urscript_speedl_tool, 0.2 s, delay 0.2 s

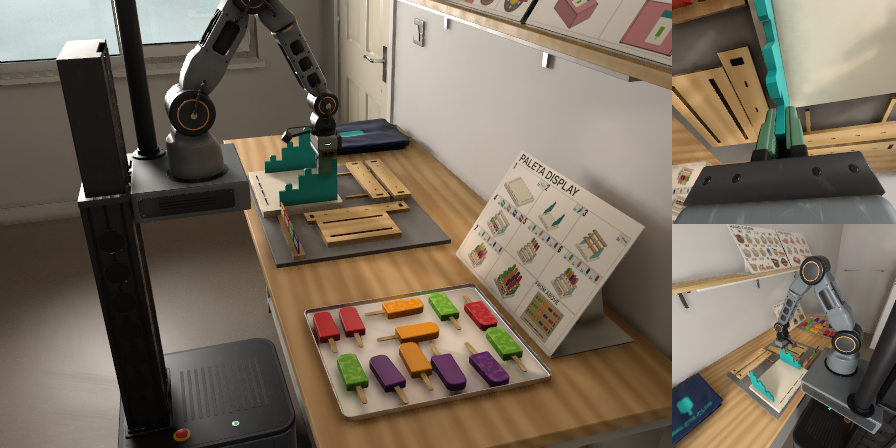R -42 640 1614, 0 100 0, -26 0 97, 9. Base. Camera 775, -1 45 89, 100 1 0

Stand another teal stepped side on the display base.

speedl(in_tool([-0.001, 0.000, 0.017, 0.00, 0.00, 0.00]), a=5)
rq_move(255)
set_base([0.000, 0.000, 0.00])
